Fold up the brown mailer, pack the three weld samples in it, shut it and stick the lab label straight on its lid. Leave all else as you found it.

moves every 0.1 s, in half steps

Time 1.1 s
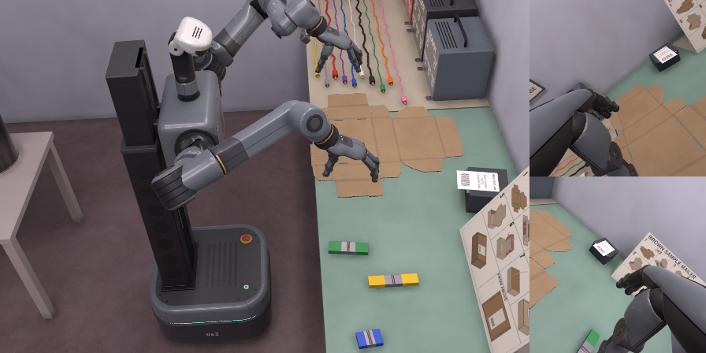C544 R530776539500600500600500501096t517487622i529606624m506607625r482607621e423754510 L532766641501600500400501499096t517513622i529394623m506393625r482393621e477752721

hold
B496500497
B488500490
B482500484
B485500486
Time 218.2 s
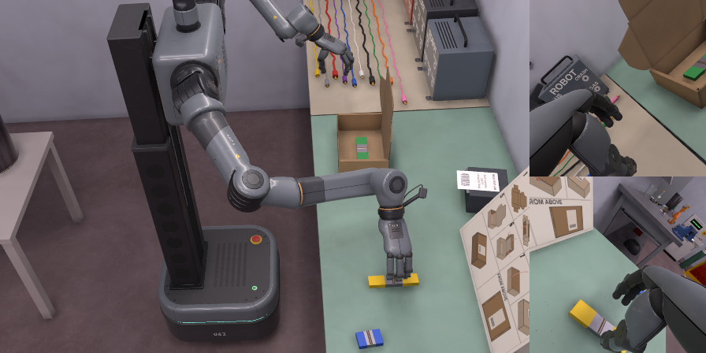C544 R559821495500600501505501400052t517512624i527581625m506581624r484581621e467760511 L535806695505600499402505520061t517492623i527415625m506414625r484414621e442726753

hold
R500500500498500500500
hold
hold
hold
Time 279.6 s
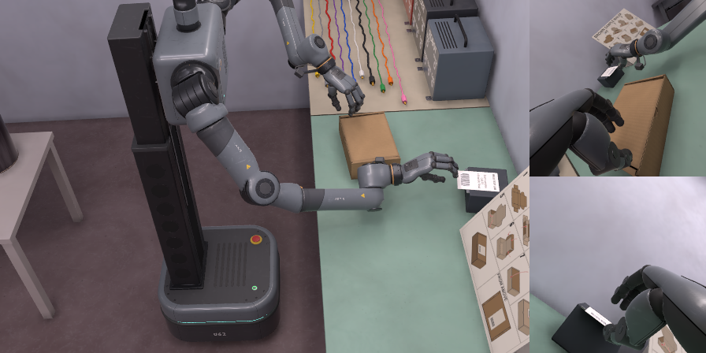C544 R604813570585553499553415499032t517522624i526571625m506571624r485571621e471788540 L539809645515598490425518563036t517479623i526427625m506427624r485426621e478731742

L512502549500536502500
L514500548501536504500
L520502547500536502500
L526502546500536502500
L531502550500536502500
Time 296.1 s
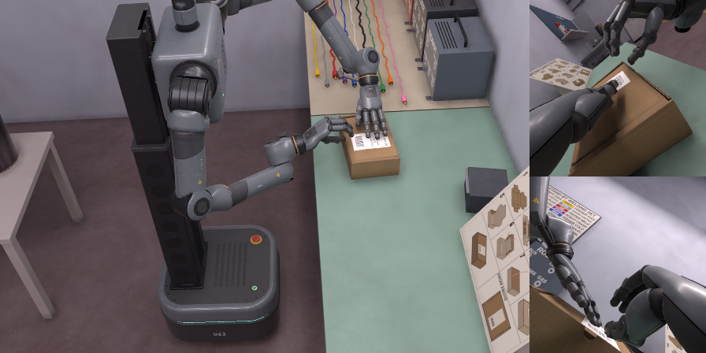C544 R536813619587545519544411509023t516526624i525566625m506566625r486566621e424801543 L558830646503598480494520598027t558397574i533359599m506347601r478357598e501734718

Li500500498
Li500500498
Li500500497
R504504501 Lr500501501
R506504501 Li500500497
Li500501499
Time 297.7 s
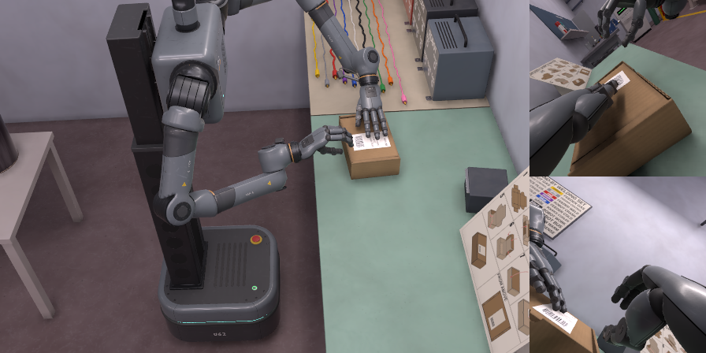C544 R533806597586550512549413507036t516520624i526573625m506573625r485573621e414794533 L558830646503598480494520598028t558397574i533358597m506347602r478356597e501734718

R518482402499510506500 L493476505i500500501m500514513
R518480402499510504500e480468467 L463478506i500499500m500513511r500500499
R515482410499510504500 L434490507m500508506r500499499
R507488446 L438506506m500503502r500498498
R501496482 L458520505m500499500
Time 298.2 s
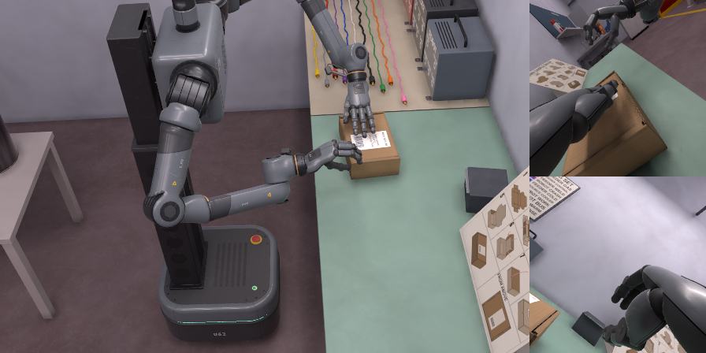C544 R536802576584553507553415504036t516520624i526573625m506573625r485573621e409786524 L547827648502599484493517598024t558397574i533357597m506356610r478356597e497728724

L480532503m500499499
L494536503m500503503
L496530501m500504504
L497516496m500506506
L500492490m500506507
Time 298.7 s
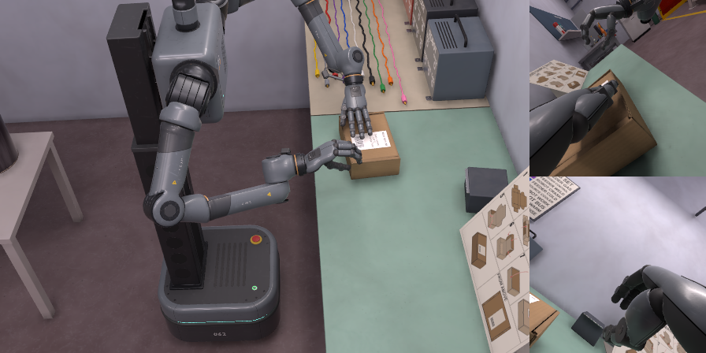C544 R536802576585553506553415504036t516520624i526573625m506573625r485573621e409786524 L546830648502598481493519598028t558397574i533357597m506348602r478355596e496732725

L505472479m500507507
R502500498 L516482461
L522504450m500500499
L517524467m500498498
L507534491m500497497
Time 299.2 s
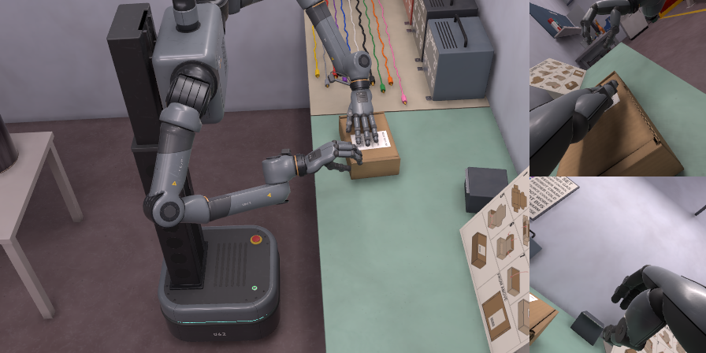C544 R536802575585553506553415504036t516520624i526573625m506573625r485573621e409786524 L549829639501599484493517598028t558397574i533357597m506347601r478355597e501731718

R500500502 L500528502
L498514502i500503503m500501502r500501501
L502490502i500503503m500501502
L511470502i500502502m500502503r500503503
L527478504i500499498m500503504
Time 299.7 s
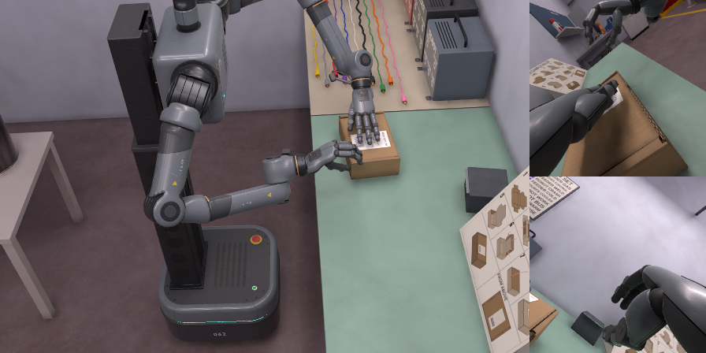C544 R537802576585553506553415504036t516520624i526573625m506573625r485573621e409786524 L550828639502599483493517598028t558397574i533359599m506346600r478356597e501730718

L537504504i500498498m500502502r500500501
L527526504m500501501r500499499
L510532500
L502524502
L498514502
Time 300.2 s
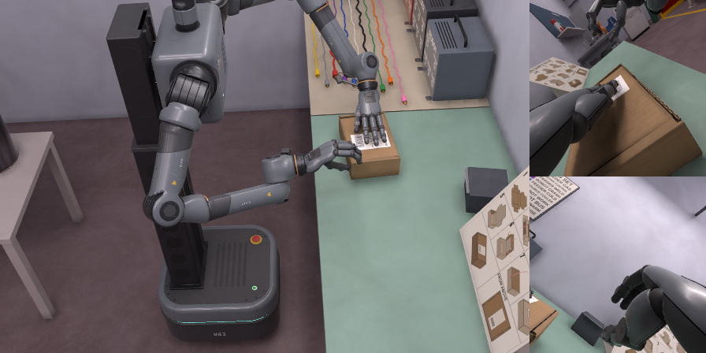C544 R536802576585553506553415504036t516520624i526573625m506573625r485573621e409786524 L556830640502598482494518598030t558397574i533356596m506344598r478354596e503734715

L498492502m500504505r500501501
Re502500500 L500470502e503458495
L500472500m500504505
Lm500501501r500497496
Lm500499499r500497496
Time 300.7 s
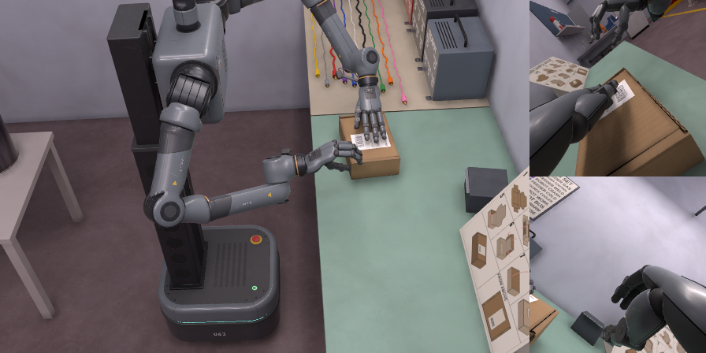C544 R536802576585553506553415504036t516520624i526573625m506573625r485573621e409786524 L555826640501599484493516599028t558397574i533357596m506349603r478358600e503729715

hold
hold
hold
R498500498
L498498500
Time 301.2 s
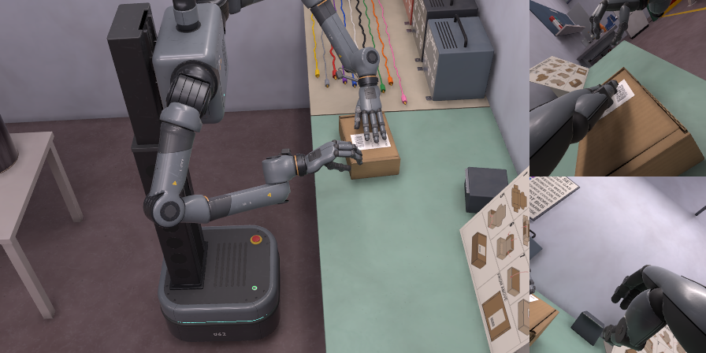C544 R536802576585553506553415504036t516520624i526573625m506573625r485573621e409786524 L556826640501599485493515599028t558397574i533357596m506347601r478358600e503729715

R498500500
hold
hold
hold
L496466523
L490438550
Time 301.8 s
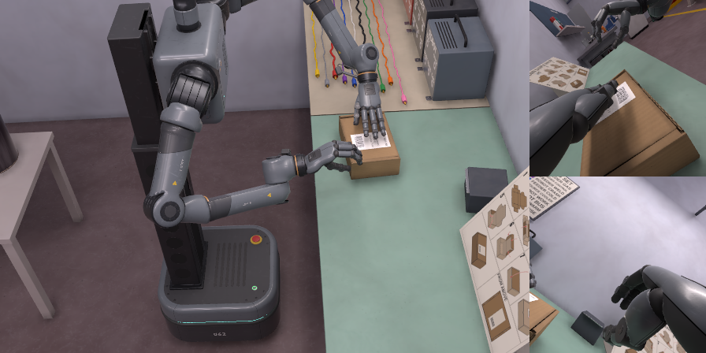C544 R536802576585553506553415504036t516520624i526573625m506573625r485573621e409786524 L555821643502599485493515599028t558397574i533357596m506347601r478358600e502726716

R498498500 L485442578
L476464597
L475474606e444486564
L475478608e438498565
L475478608e439498557
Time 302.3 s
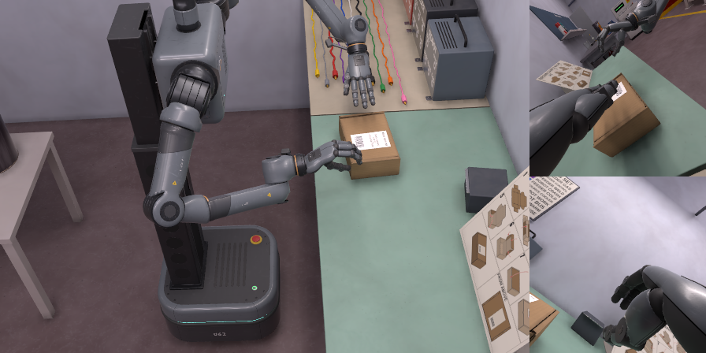C544 R536802576585553506553415504036t516520624i526573625m506573625r485573621e409786524 L549813667502599485493516599028t558397574i533357597m506347601r478358600e488719733

L475476608e439496549
L473478608
L476480601
L486486563
hold
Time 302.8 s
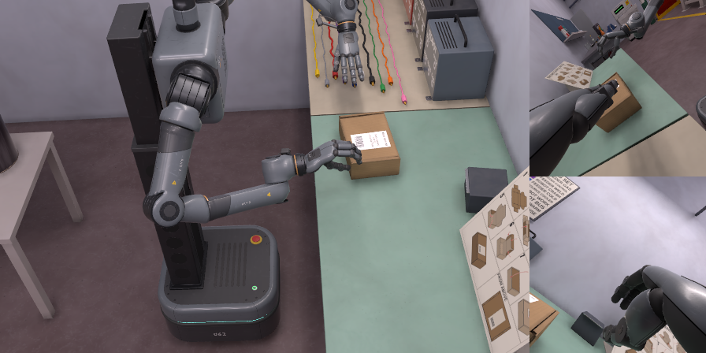C544 R536802576585553506553415504036t516520624i526573625m506573625r485573621e409786524 L543807692502599484493516599028t558397574i533357597m506347601r478358600e474717743

L500500502
hold
hold
hold
hold
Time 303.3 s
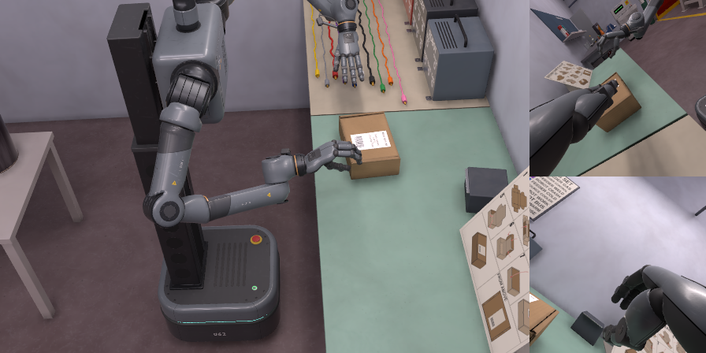C544 R536802576585553506553415504036t516520624i526573625m506573625r485573621e409786524 L543807692501599485493515599028t558397574i533357597m506347601r478358600e474717742

hold
hold
hold
hold
hold
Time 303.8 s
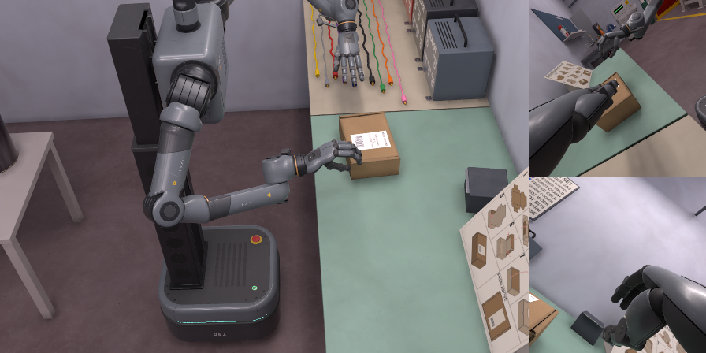C544 R536802576585553506553415504036t516520624i526573625m506573625r485573621e409786524 L544807692501599485493515599028t558397574i533357597m506347601r478358600e474717742

hold
hold
hold
hold
hold
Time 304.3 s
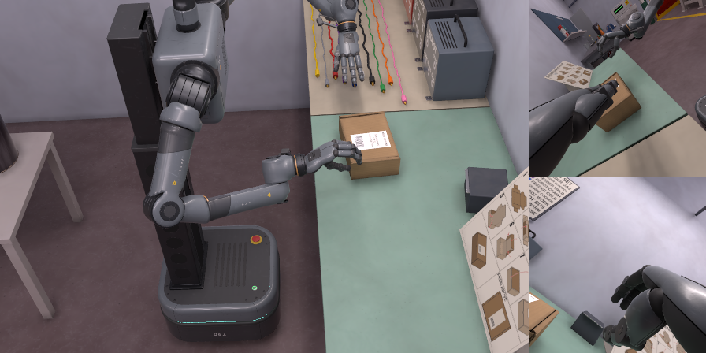C544 R536802576585553506553415504036t516520624i526573625m506573625r485573621e409786524 L544807692501599485493515599028t558397574i533357597m506347601r478358600e474717742

done
